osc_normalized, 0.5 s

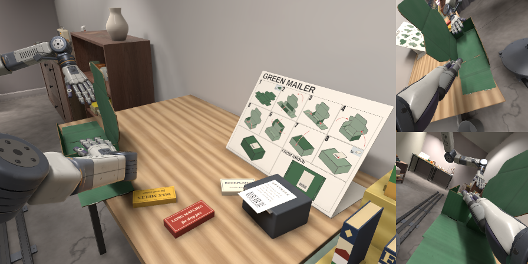R 401 -138 812, -12 55 -83, 13 84 53, 28, tips 55 104 74, 27 143 97, 4 150 106, -18 145 97, -40 123 85. L 495 271 911, -2 9 -100, -10 99 9, 30, tips 56 -104 75, 27 -144 97, 4 -154 102, -18 -145 97, -39 -121 87. Base. Camera 209 -900 1293, 56 70 -44, 78 -63 0

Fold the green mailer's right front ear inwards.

[0.000, 0.000, 0.000, 0.000, 0.000, 0.000, 0.42, -0.005, -0.005, -0.002, 0.000, 0.000, 0.000, 0.000, 0.000, 0.000, 0.000, 0.000, 0.000, 0.000, 0.000, 0.000, 0.199, 0.111, -0.318, 0.297, 0.033, 0.127, 0.37, 0.000, 0.000, 0.000, 0.000, 0.000, 0.000, 0.000, 0.000, 0.000, 0.000, 0.000, 0.000, 0.000, 0.000, 0.000, 0.000, 0.000, 0.000]
